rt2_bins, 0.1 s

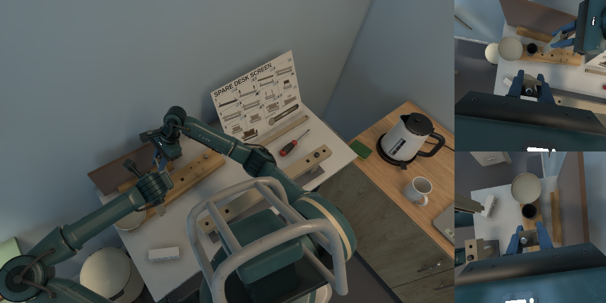R 561 10 238, -5 50 -87, 99 10 0, 27. L 428 81 347, 43 0 -91, -1 -100 0, 27. Base. Camera -15 110 1220, 42 -29 -86, -56 -83 0

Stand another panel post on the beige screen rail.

0 128 128 128 128 128 128 252 128 128 128 128 128 128 252 126 124 128
